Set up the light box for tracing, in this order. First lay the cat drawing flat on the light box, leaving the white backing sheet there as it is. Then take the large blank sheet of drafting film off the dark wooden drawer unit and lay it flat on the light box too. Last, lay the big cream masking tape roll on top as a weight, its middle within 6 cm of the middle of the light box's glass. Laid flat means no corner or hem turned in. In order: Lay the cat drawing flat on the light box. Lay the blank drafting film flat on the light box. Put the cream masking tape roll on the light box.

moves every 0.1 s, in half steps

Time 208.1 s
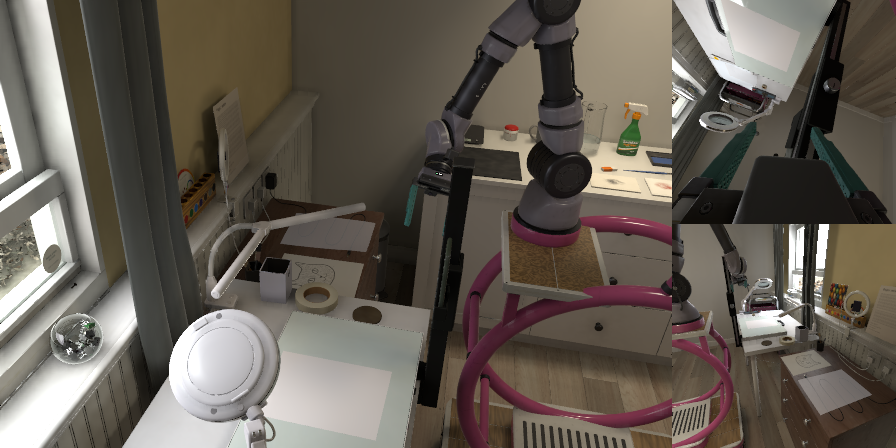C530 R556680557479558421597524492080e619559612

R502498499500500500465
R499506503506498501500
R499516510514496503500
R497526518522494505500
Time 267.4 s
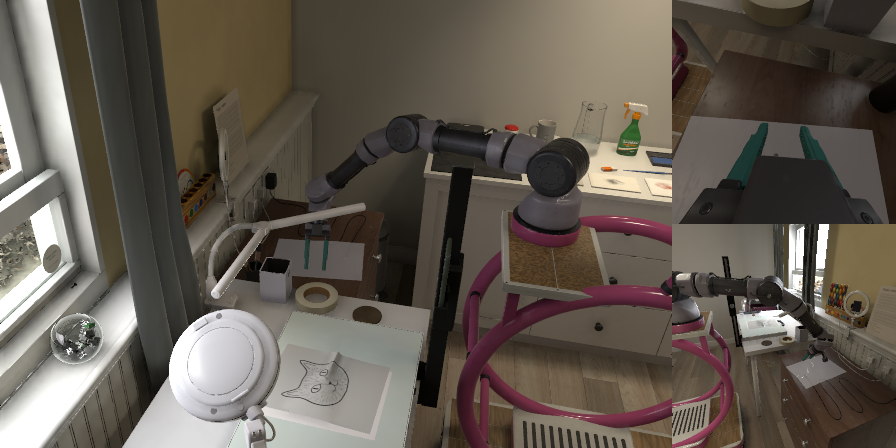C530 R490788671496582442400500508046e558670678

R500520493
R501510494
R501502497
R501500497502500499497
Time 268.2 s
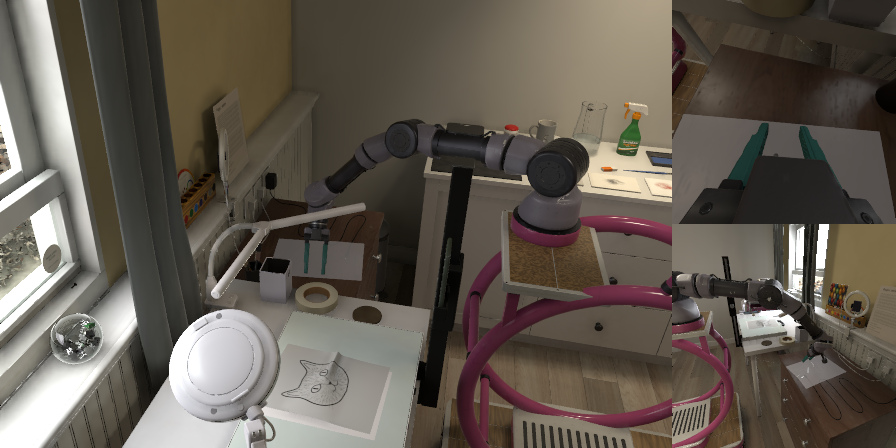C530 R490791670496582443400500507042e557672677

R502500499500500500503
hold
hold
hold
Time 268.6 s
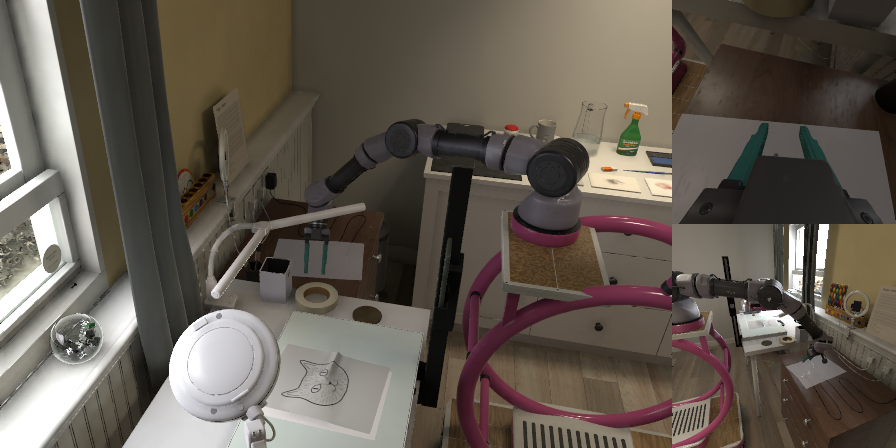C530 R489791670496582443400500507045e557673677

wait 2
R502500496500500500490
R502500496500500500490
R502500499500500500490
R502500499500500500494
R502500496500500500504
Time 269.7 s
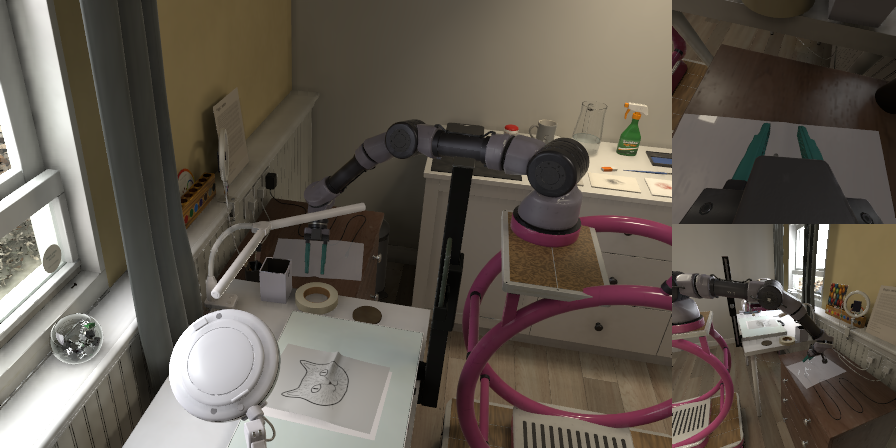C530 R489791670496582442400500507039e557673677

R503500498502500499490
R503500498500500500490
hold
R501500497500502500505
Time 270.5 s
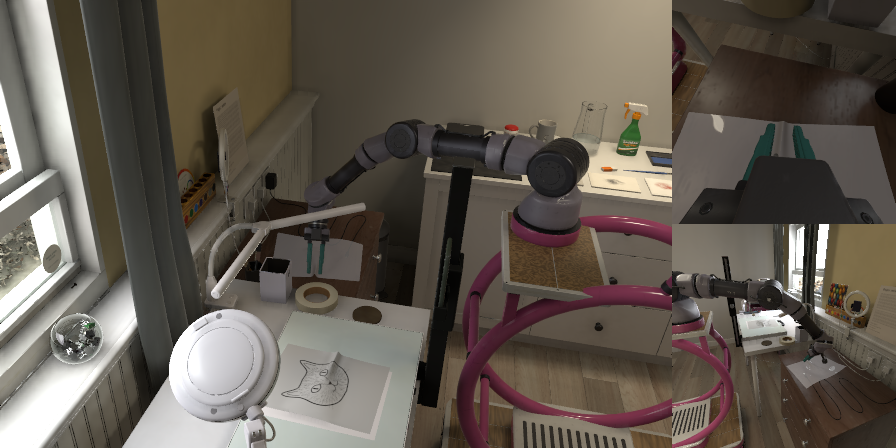C530 R489791670496582442400500507026e557673677

R503500498502500499503
R503500498502500499495
hold
R502500499501500502490
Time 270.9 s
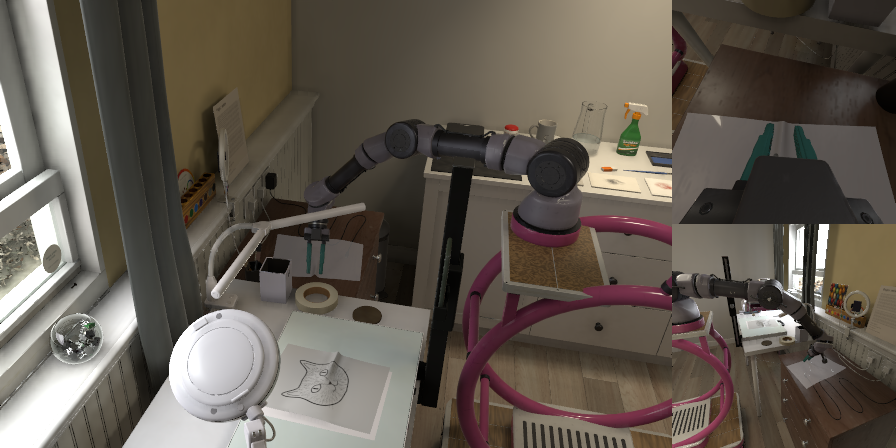C530 R490791670496582443400500507029e557673677

R501500497501500502490
hold
R502500496500500500504
hold
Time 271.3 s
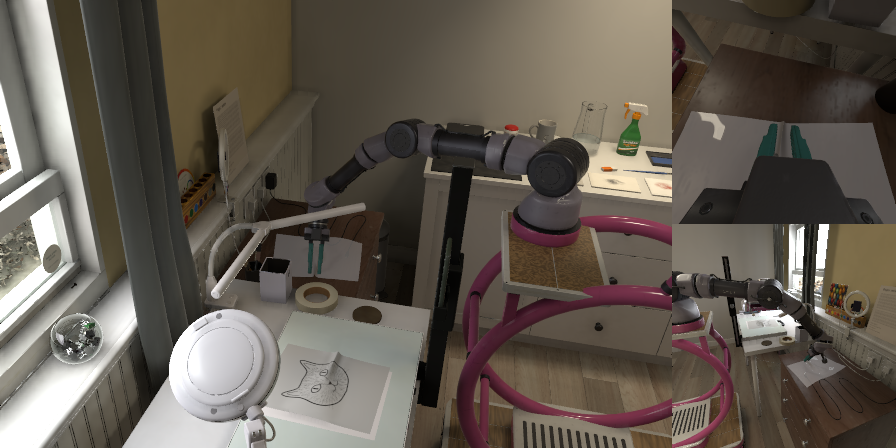C530 R489791670496582443400500507019e557672677

hold
R502500499500500500493
R502498499
R503496498500502500490
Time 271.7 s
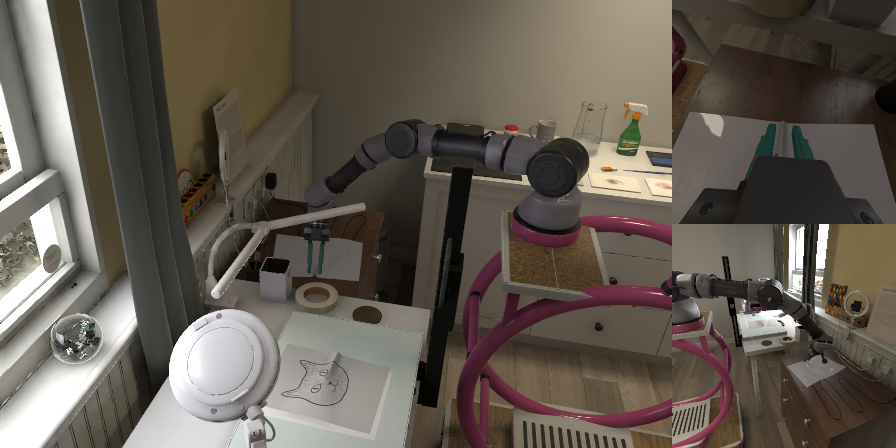C530 R489791670496582443400500507017e557673677

R502494496
R501494497
hold
R502494499502500499493
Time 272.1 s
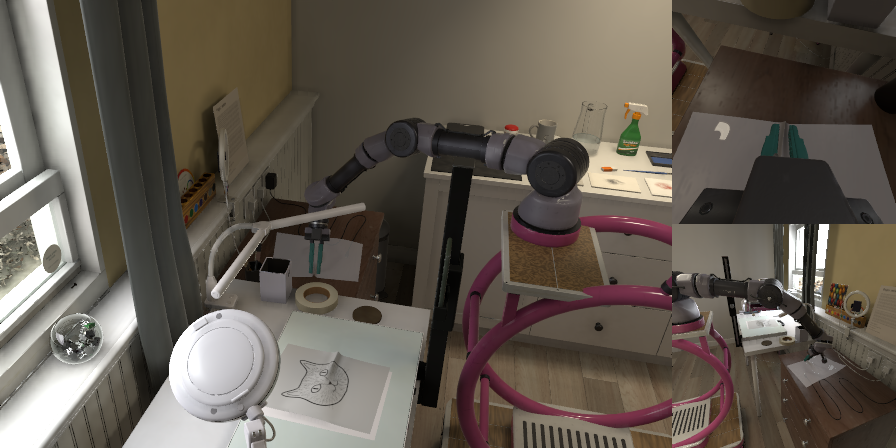C530 R490791670495582443400500508013e557672677

R502494499500500500493
R502496499500500500505
R502498499
hold
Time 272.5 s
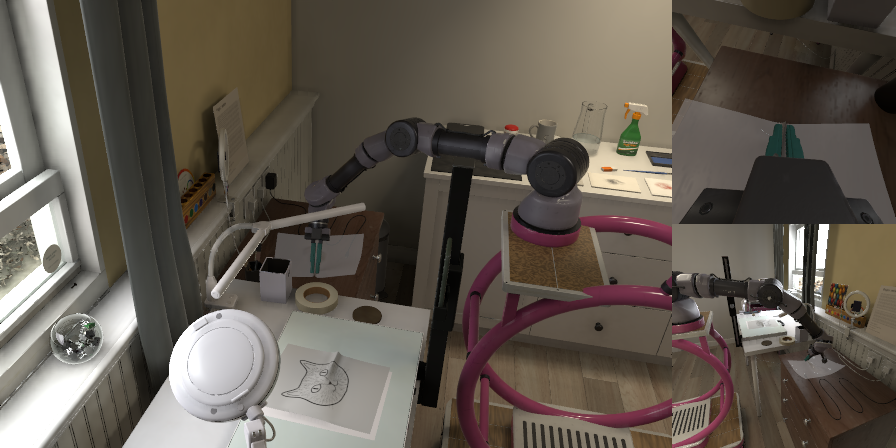C530 R490790670496582443400500508006e557672677

hold
R502492499
R502472499e504478507
R500450500e505456511
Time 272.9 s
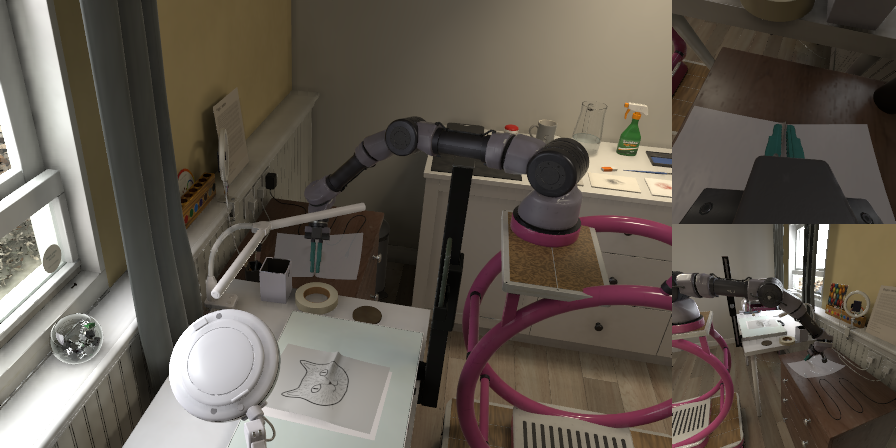C530 R490788670496582443400500508006e557670677

R500434504e507444510
R504430509500498500500e507442507
R503420519e511440510
R503418527e514444510
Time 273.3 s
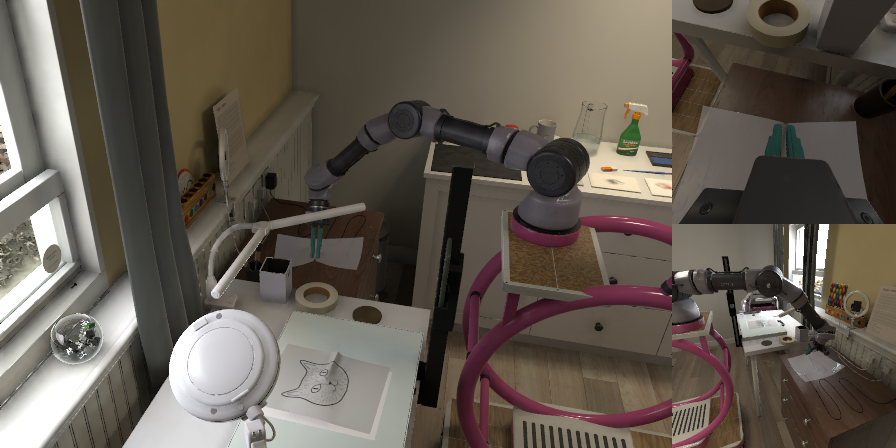C530 R490774672496582443400500507006e559657680

R504428528e514452510
R504444521e510466508
R504468509
R501486502
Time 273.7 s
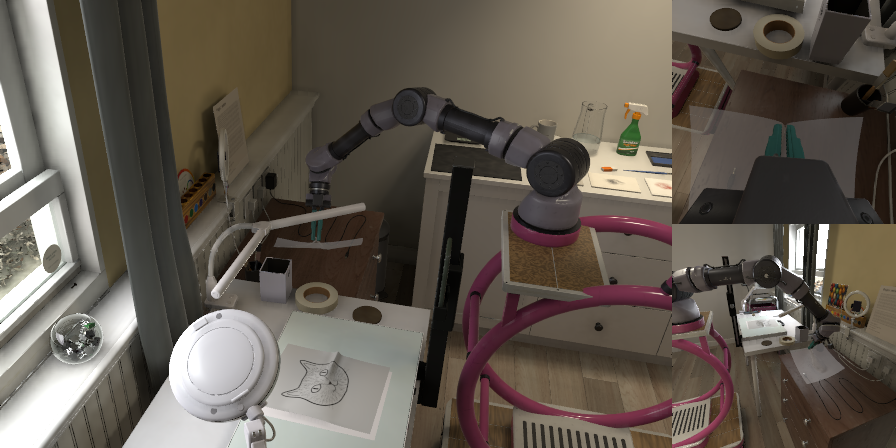C530 R490763677496582443400500507006e561649681

hold
hold
hold
hold
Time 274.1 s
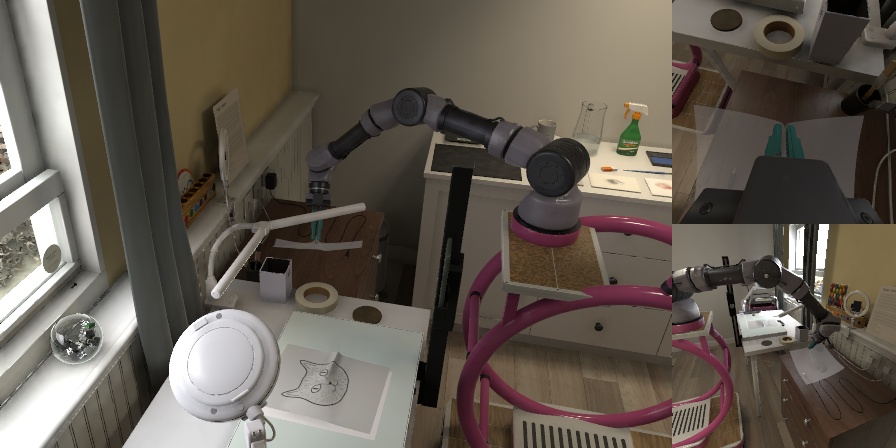C530 R490763677496582443400500507006e561650681

hold
hold
hold
hold
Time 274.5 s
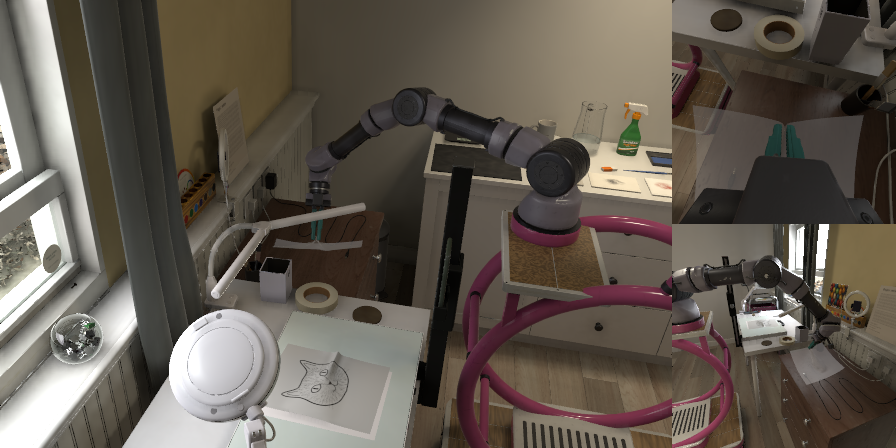C530 R490763677496582443400500507006e561650681

hold
hold
hold
hold
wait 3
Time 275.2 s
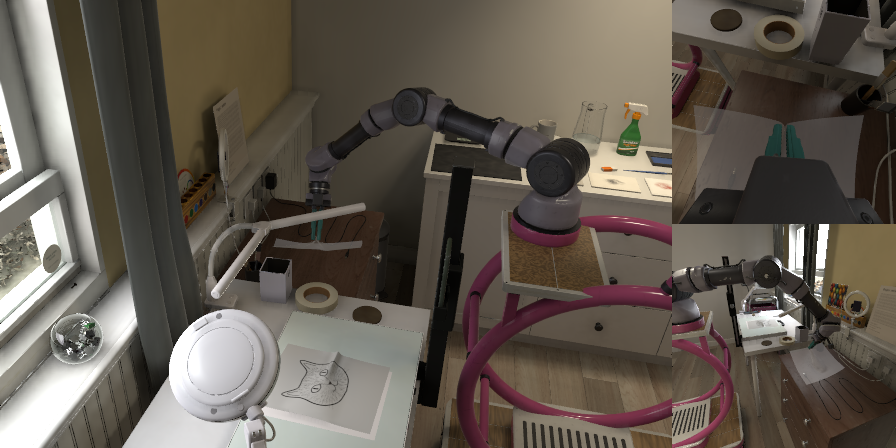C530 R490763677496582443400500507006e561650681

R495474503500508500500
R488450510500518500500
R481424519503528501500
R477412524503534501500e524428504
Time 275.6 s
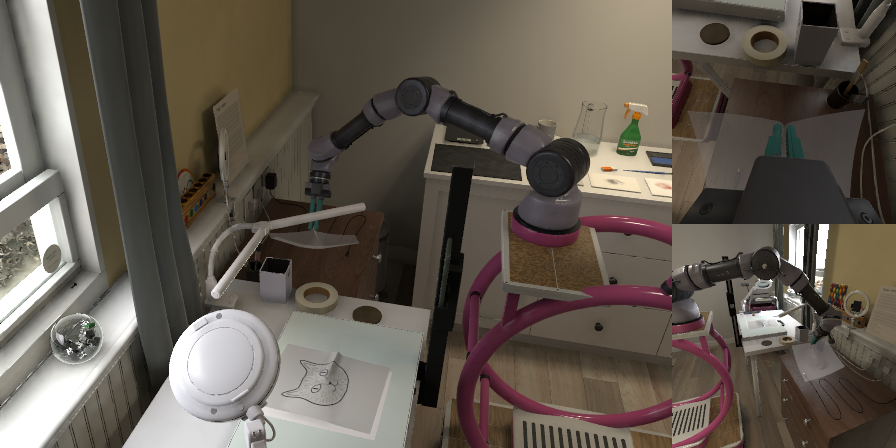C530 R487752680487582445402500522006e563642681

R474398526500536500500e528422503
R476394525500538500500e528420496
R474388522500538500500e527416487
R476386522500538500500e530418483
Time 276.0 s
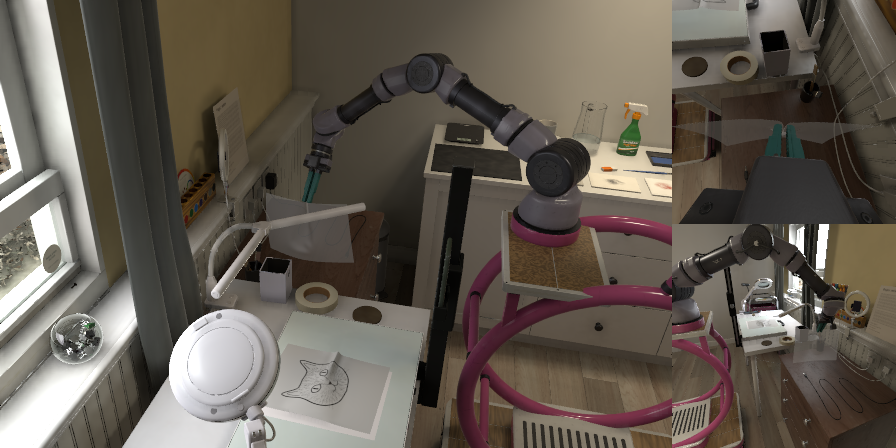C530 R481730686473582450412500548006e569625680

R478386521500538500500e529420479
R480386517500536500500e528422473
R480384513500536500500e527426468
R482384512500534500500e528430465
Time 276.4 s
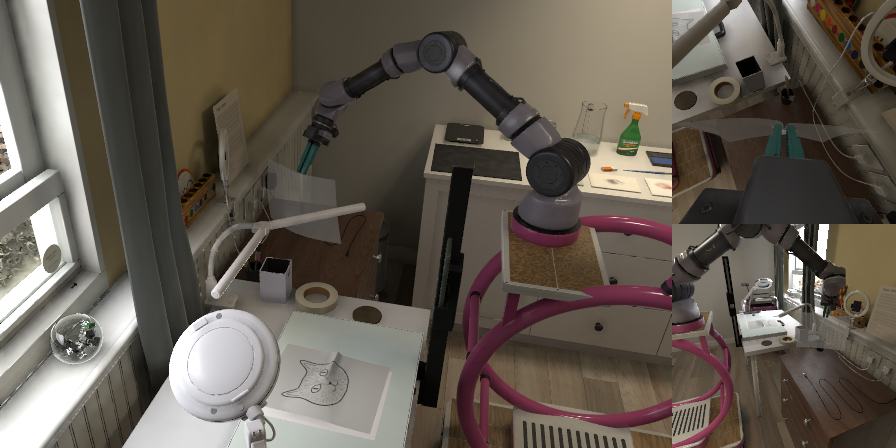C530 R477706690461582459428500569006e575608675

R485382510500532500500e527434461
R487384506500530500500e526438459
R489384502500528500500e527440457
R490384499500528500500e527444457
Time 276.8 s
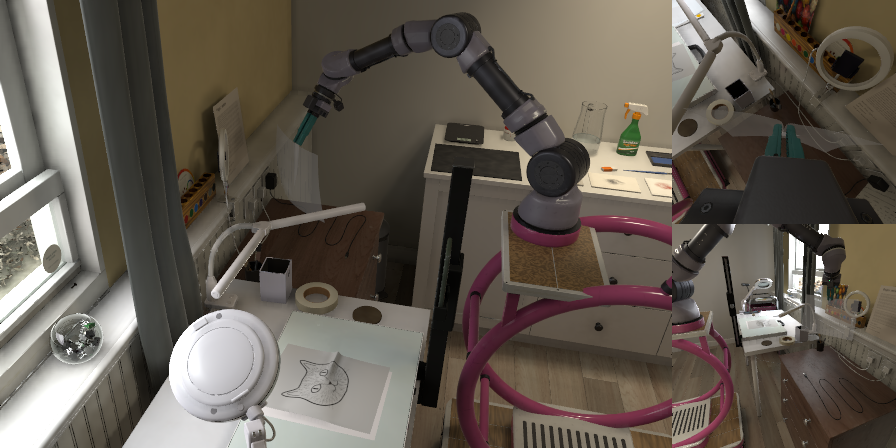C530 R474683692453582468445500583006e581595666

R493382493500526500500e528446456
R497382488501522502500
R502386477501518502500
R505390463500516500500
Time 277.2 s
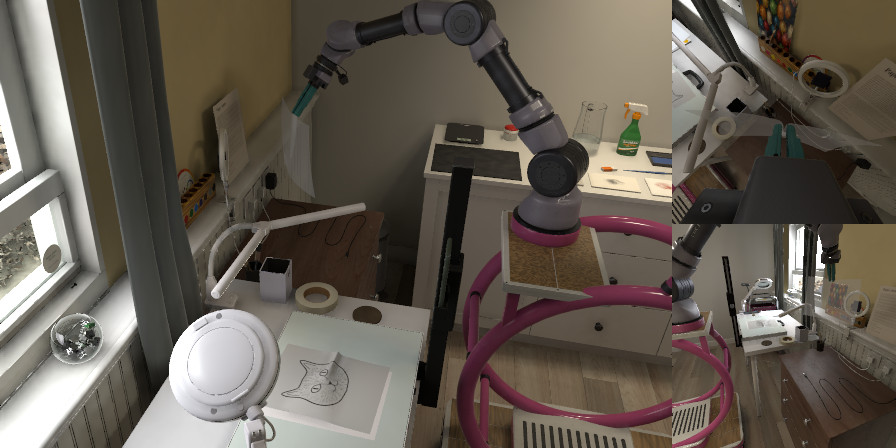C530 R473659689448582476459500591006e587584656

R511398447500510500500
R516406433
R523418418500498500500e543458456
R528428406500492500500
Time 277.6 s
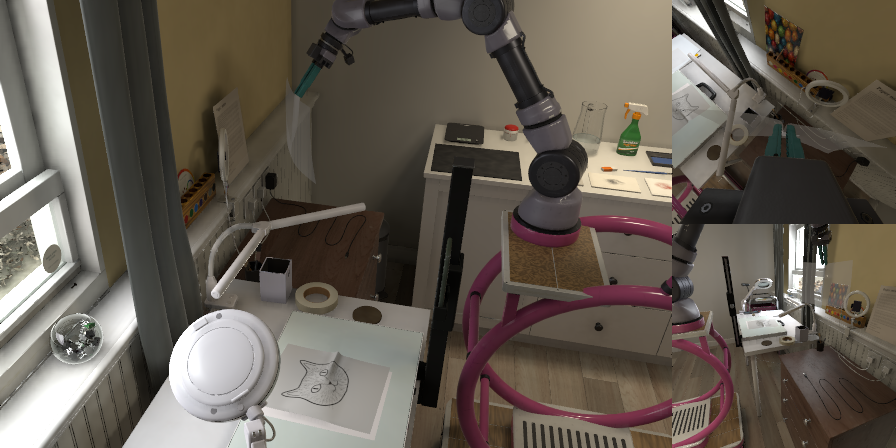C530 R477641674447582477461500592006e595574646

R531442401500488500500
R532454394500484500500
R534462390499480498500
R536468389499478498500
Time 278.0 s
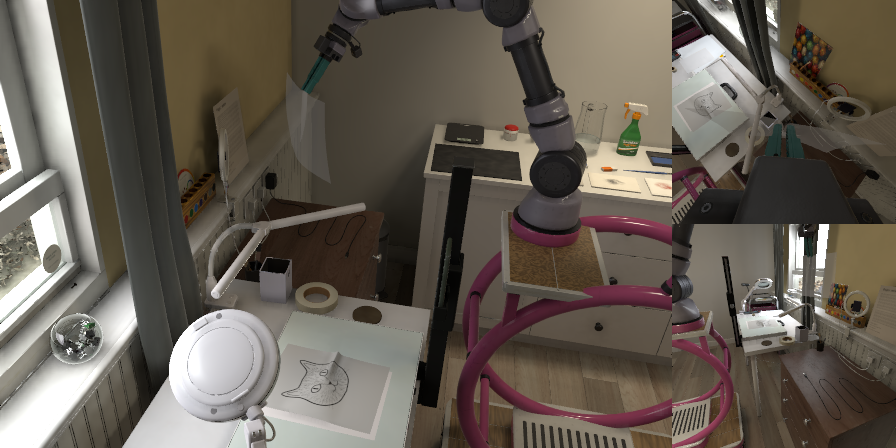C530 R483632652451582471450500586006e604567636

R536476389500478500500
R538484385500476500500
R539490387500474500500
R539494387502472499500
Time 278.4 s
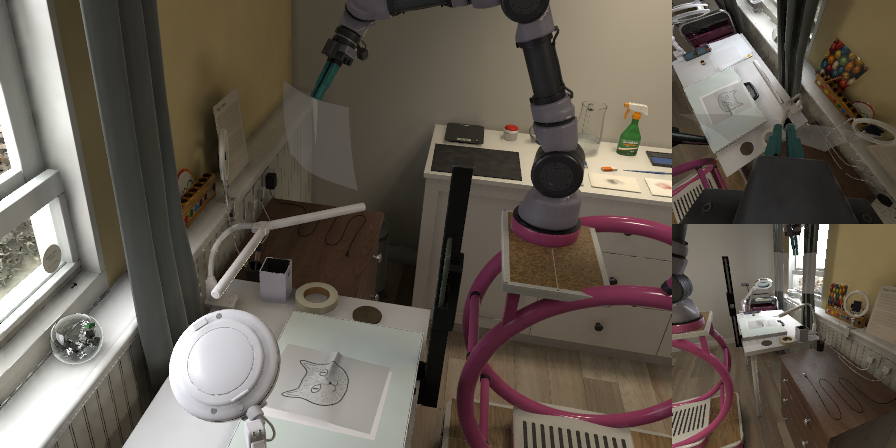C530 R491629629456582463435500576006e611563629

R539496387502472499500
R539504387499472498500
R537512388497472499500e516494487
R536520386498472501500e510496489
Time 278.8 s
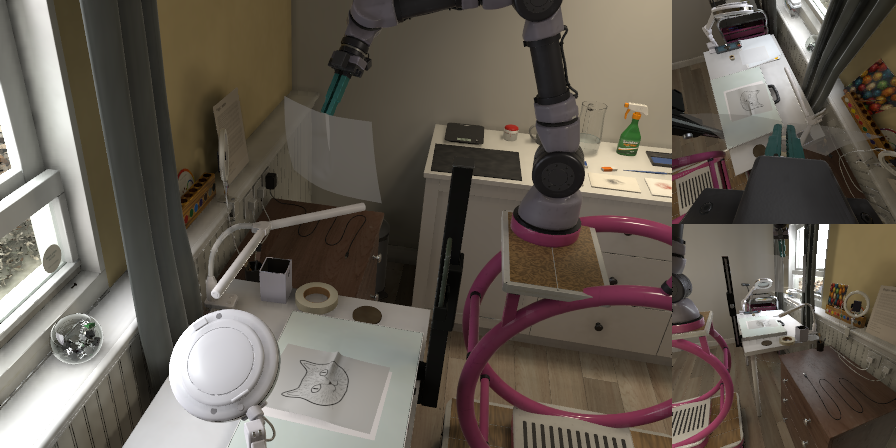C530 R498631606465582455421500562006e615561625

R535528392498474501500
R533538393498474501500
R530548400498476501500
R529558401498476501500
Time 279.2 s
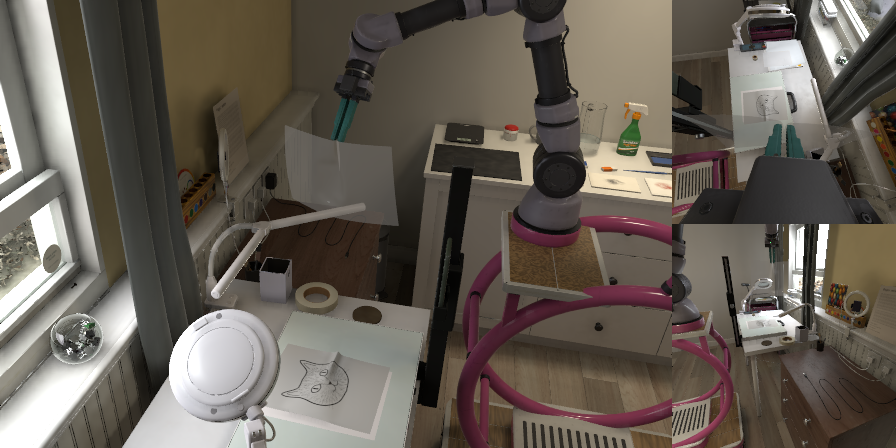C530 R505640584473581449411500546006e615561622

R525568410498478501500
R522576417496480500500
R519582426496484500500
R514588434497486502500
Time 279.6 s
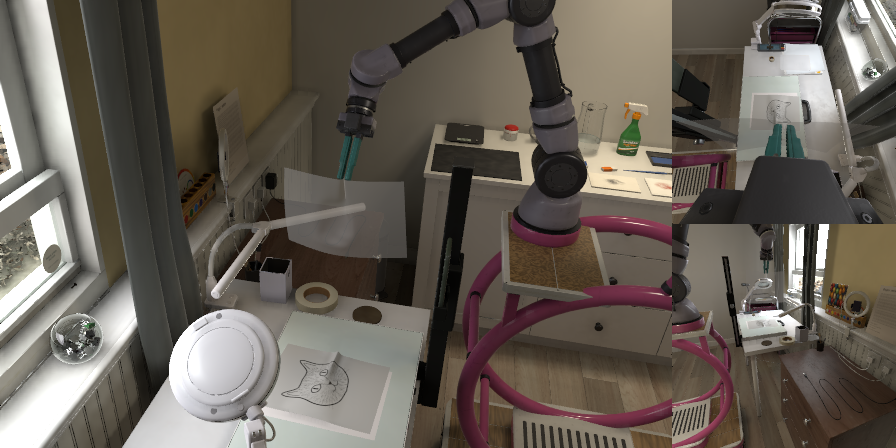C530 R509657567480580444406500534006e608563620

R511594440495486503500
R509600447494488502500e433532510
R506602453496490500500e428536513
R505604459497492502500e428542513
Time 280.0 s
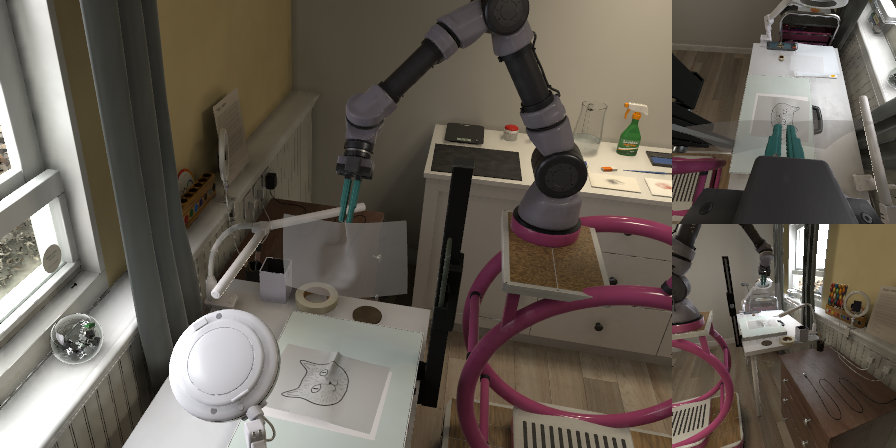C530 R510679556484578439403500526006e595569621

R504598466495494503500
R503590475494494502500
R500572481
R501552487498498501500
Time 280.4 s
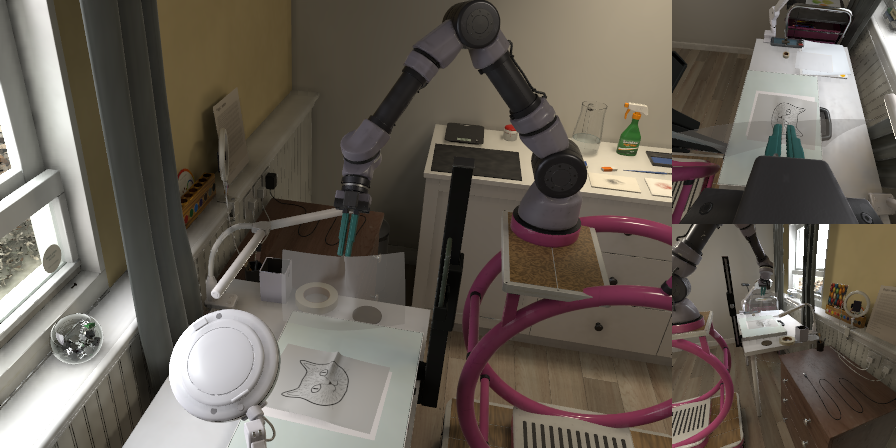C530 R510696551486576436402500522006e581579624

R502528492
hold
R502498499
hold
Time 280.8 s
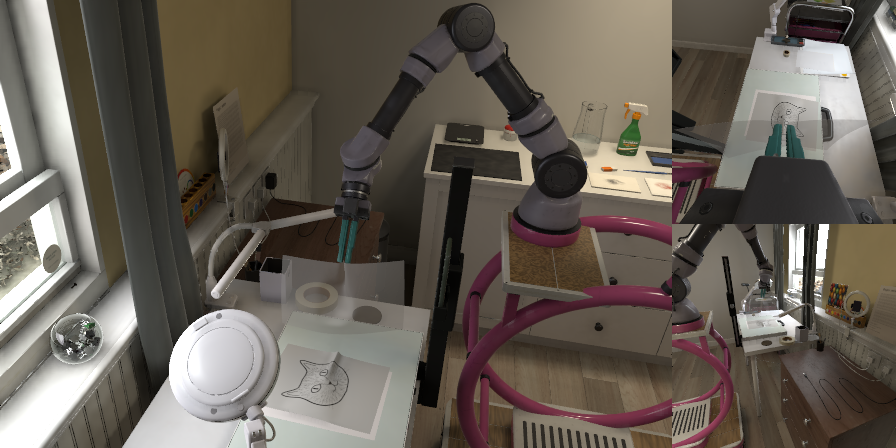C530 R510699551486576436402500522006e578581624

hold
hold
R503498501
hold
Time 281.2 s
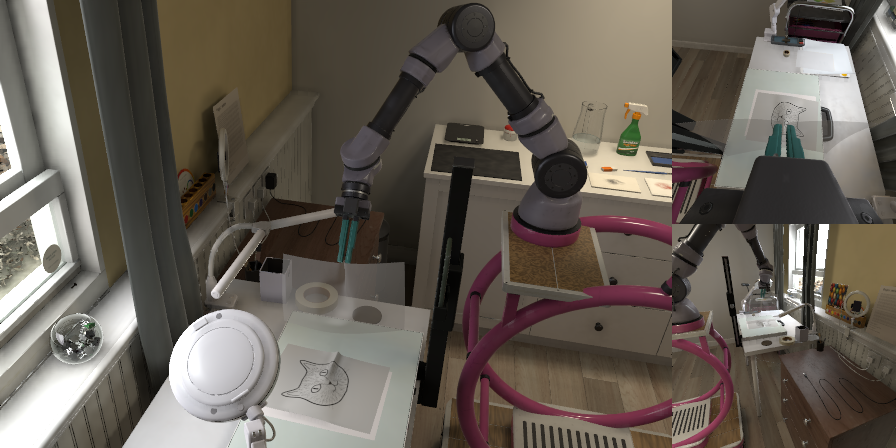C530 R510699551486576436402500522006e578581624

R503498501
hold
hold
hold
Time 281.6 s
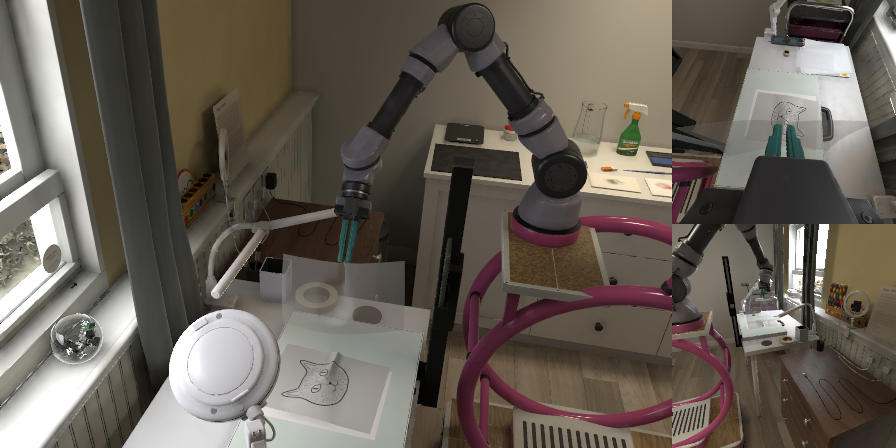C530 R510699551486576436402500522006e578581625

hold
hold
hold
hold
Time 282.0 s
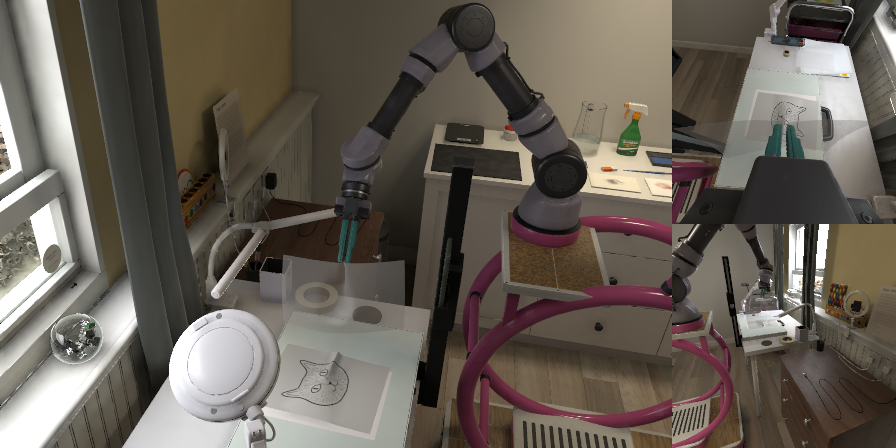C530 R510699551486576436402500522006e578581625

hold
hold
hold
hold
hold
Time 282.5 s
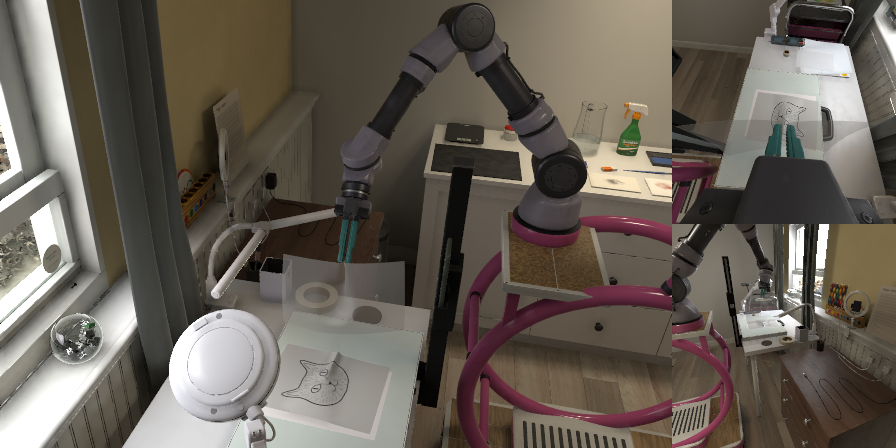C530 R510699551486576436402500522006e578581625

R501520490
R498542478
R492558458e449546495
R488560441
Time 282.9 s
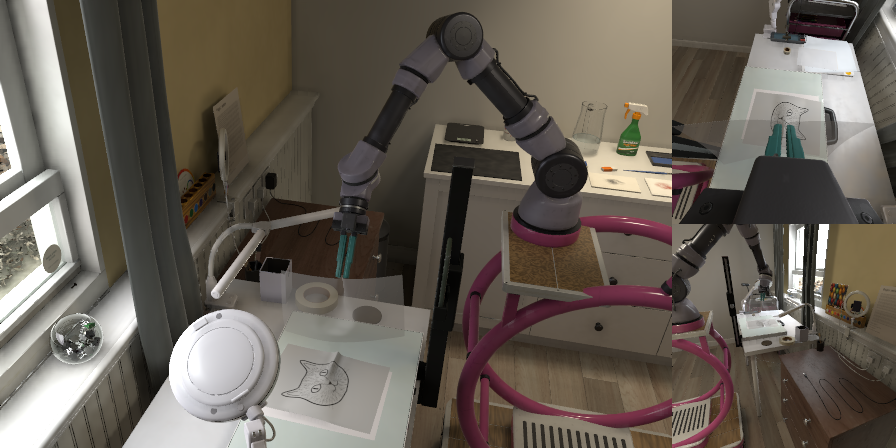C530 R508708545486576436402500522006e572587624

R485552424
R484538413
R482534409
R480536410
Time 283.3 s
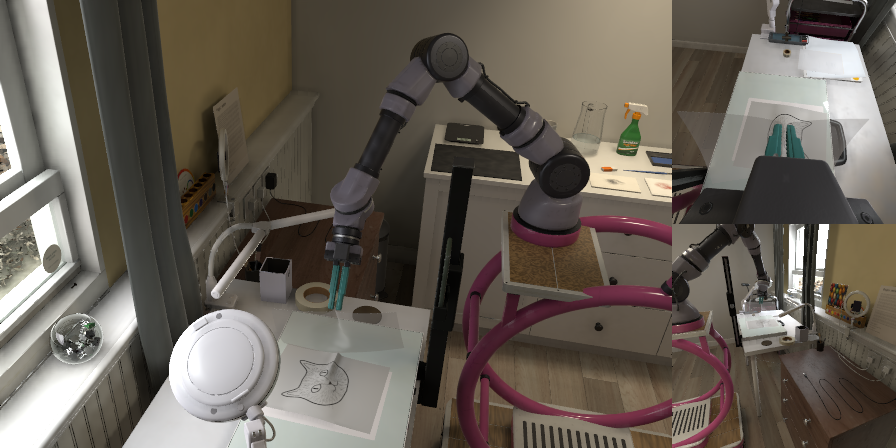C530 R504718527486576436402500522006e563596613

R482544414e464554445
R485550417
R485560424
R485566429503500501500
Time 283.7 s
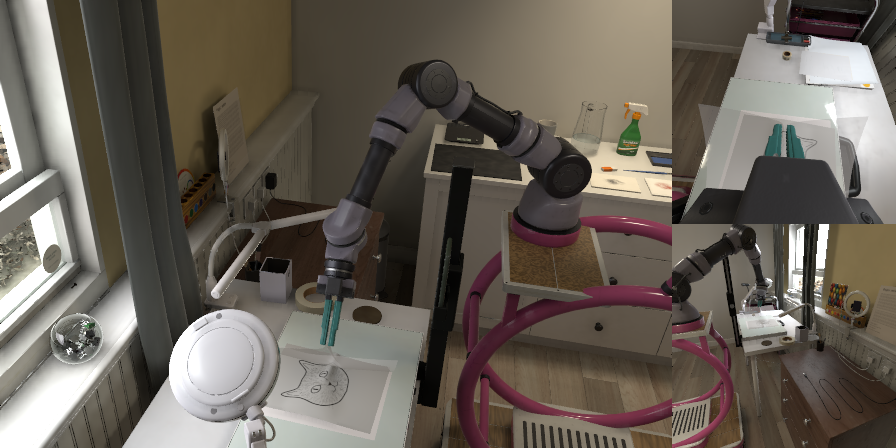C530 R500730510486576436402501522006e555608601

R487574439504502500500
R491578442507502500500
R491584453507500500500e485570433
R493584459507500500500e488572441
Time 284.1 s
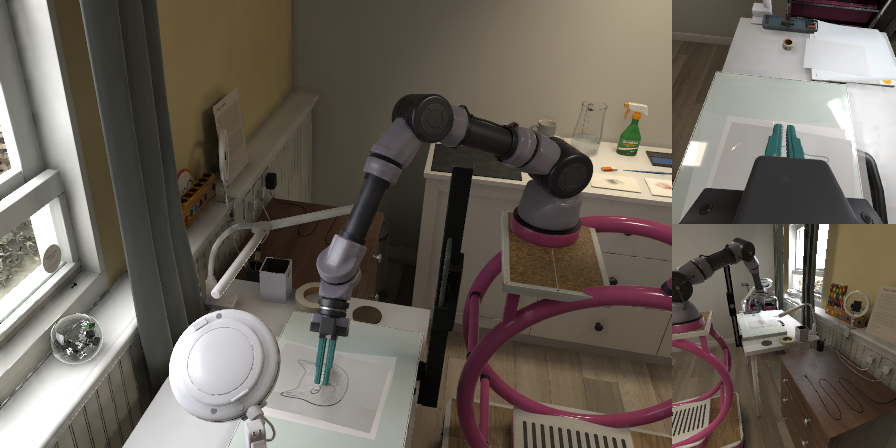C530 R498747499487579440402500521006e552622585

R494582473507502500500e490568452
R498572478506500498500e495560456
R499558487504500500500e497550466
R499542491503500501500e498536478
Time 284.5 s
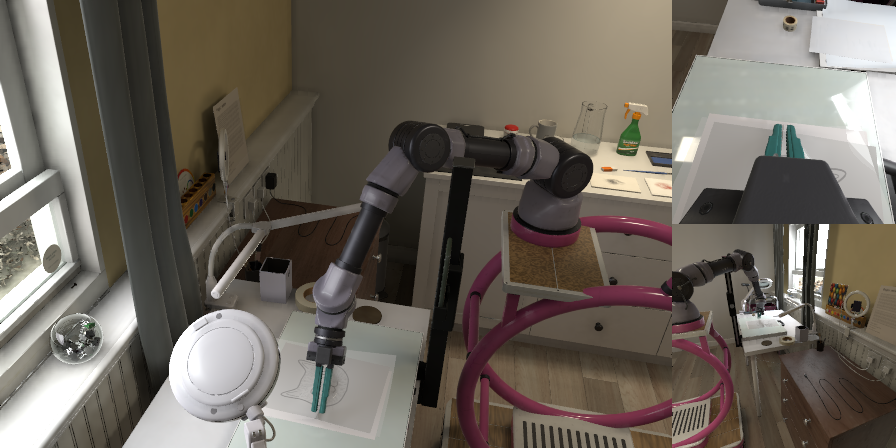C530 R497762494488581443402500522006e551635576

R500520496e500520488
Re500506496
R503498501
R503498501
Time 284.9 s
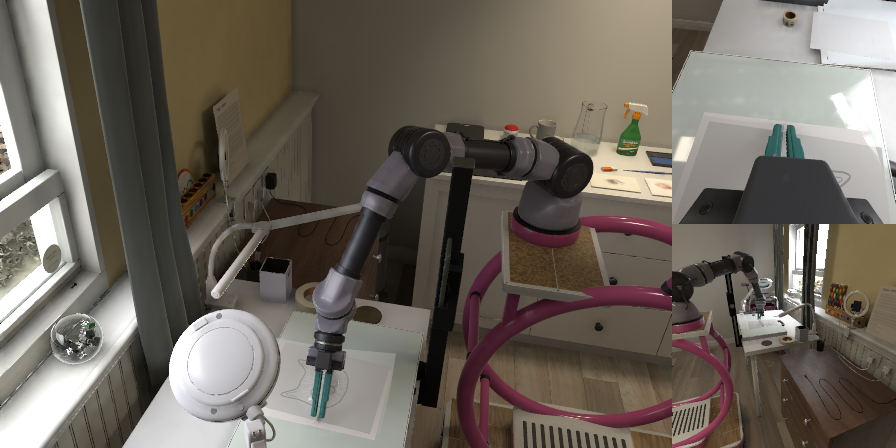C530 R497764494488582444402500522006e550638574

hold
hold
hold
hold
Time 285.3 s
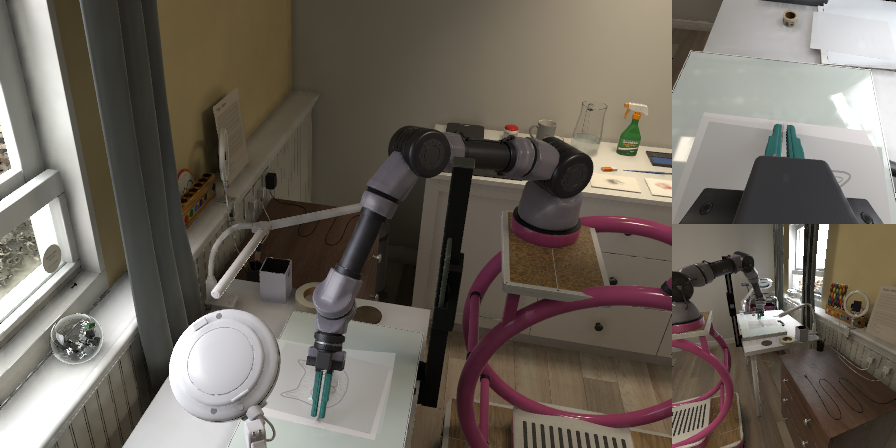C530 R497764494488582444402500522006e550638574

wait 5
R503498501502500499534
hold
R502496499
hold
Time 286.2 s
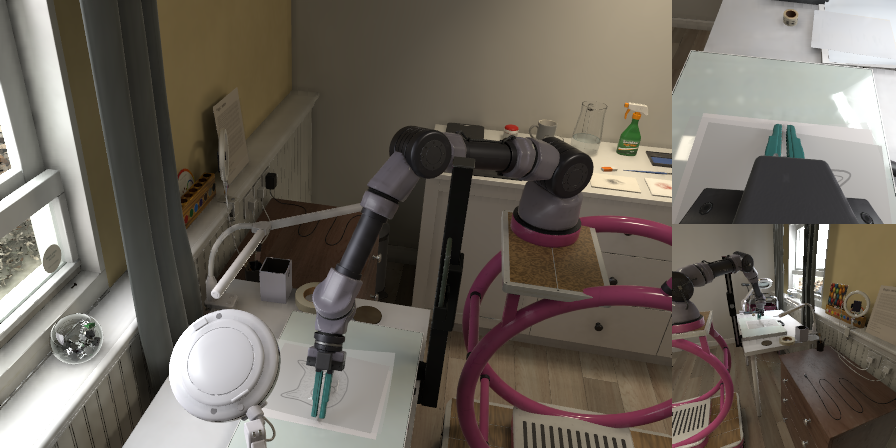C530 R497764494488582444402501522006e551638573

hold
hold
R501496502
R503480508500502500500
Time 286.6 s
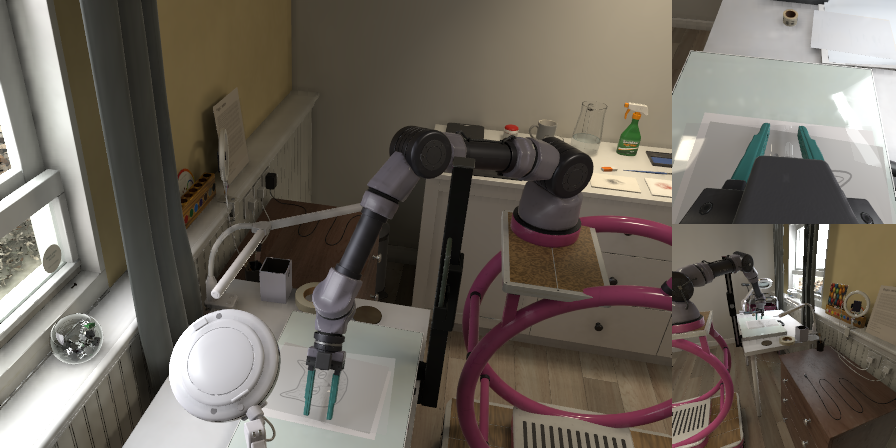C530 R497764494488582444402501522040e551638573

R504458517501504502500e502462522
R500434533501510502500e507438533
R498424549500516500500
R495426565502524499500
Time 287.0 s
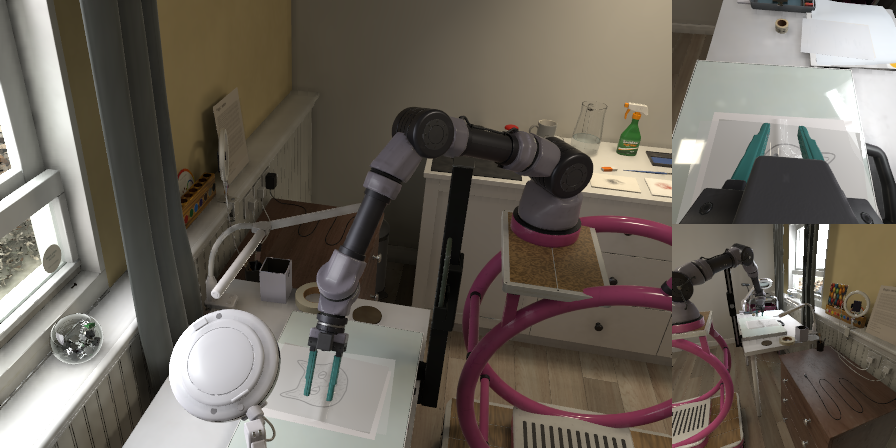C530 R497752500483582445404500529040e552626580

R492438576503532498500
R490450580503536498500
R488462577503538498504
R488474577503538498500
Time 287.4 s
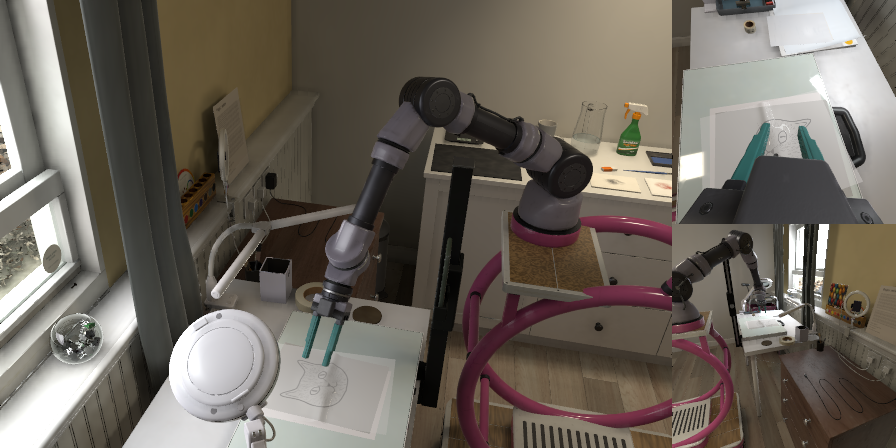C530 R494742516472583453414500552040e556612589

R487480575503538498506
R488482577503538498500
R491486575503536498500e504478540
R493488578503536498500e502482547
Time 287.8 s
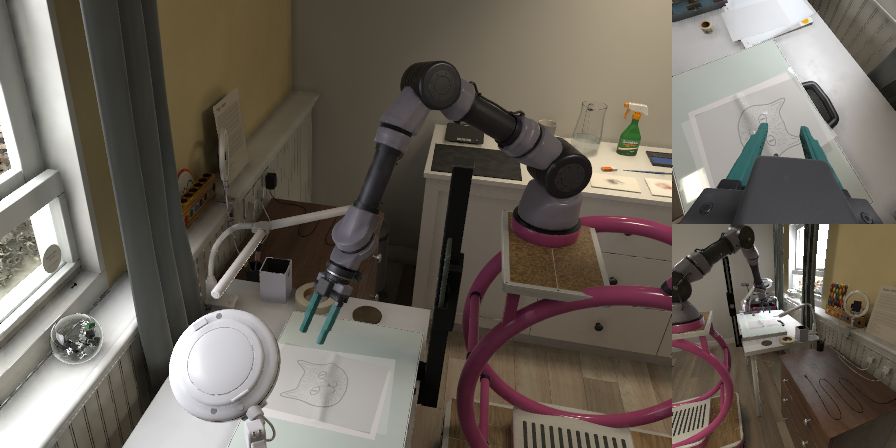C530 R491738533462585464432500573046e557607598

R494492580502538499504e499488550
R497496583500538500500
R499498584500538500503
R501502587500538500500
